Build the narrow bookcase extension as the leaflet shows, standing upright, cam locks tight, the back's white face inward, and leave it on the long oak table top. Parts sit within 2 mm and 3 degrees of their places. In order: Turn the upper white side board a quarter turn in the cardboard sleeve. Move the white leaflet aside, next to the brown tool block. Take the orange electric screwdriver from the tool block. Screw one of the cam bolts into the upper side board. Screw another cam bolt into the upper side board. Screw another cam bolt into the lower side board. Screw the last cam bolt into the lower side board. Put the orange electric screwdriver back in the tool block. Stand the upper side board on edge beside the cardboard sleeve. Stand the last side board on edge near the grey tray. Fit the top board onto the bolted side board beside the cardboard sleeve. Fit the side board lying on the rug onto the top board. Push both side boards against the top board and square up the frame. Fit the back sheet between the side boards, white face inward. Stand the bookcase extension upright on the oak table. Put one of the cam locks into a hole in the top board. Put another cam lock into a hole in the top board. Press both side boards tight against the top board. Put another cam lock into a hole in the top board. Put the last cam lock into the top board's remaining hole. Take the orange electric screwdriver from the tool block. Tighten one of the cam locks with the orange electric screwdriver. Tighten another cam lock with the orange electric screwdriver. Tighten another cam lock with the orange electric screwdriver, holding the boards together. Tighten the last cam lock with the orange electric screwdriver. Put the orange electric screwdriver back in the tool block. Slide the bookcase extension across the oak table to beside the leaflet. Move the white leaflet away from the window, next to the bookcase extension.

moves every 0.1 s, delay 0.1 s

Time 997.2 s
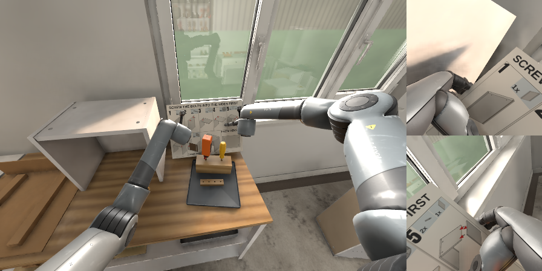C539 R549620421453553570588522542096t517489622i528600625m506605625r482605621e583543312 L465621408525554581596479484096t517512622i529399625m506395624r482395621e446605282 E491539

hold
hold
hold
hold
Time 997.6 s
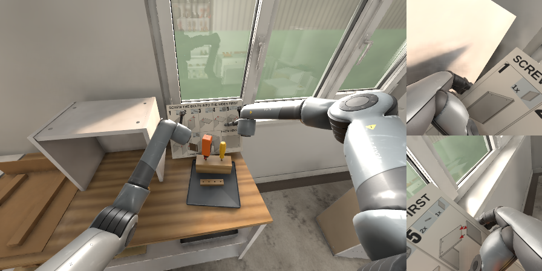C539 R549620421453553570588522542096t517489622i528600625m506605625r482605621e583543312 L465621408525554581596479484096t517512622i529399625m506395624r482395621e446605282 E491539

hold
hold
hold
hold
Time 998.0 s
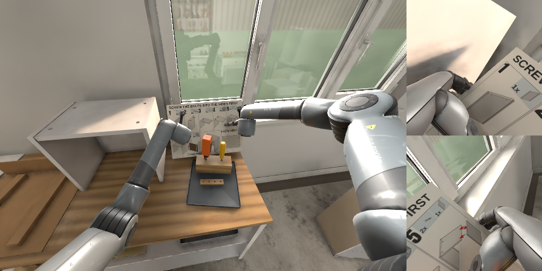C539 R549620421453553570588522542096t517489622i528600625m506605625r482605621e583543312 L465621408525554581596479484096t517512622i529399625m506395624r482395621e446605282 E491539

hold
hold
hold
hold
